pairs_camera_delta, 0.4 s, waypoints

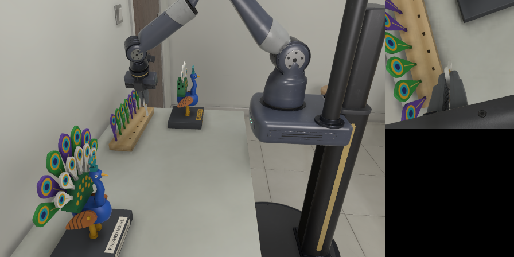R -185 -110 1182, 2 70 72, 99 6 -9, 5. Base. Camera 1392, 0 -89 -46

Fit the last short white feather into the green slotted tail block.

position x=+90 y=-63 z=+12 rotation rx=+26.4 ry=+0.7 rz=-3.5 grip=+1 | base forward=+0 left=+0 turn_left=+0.0
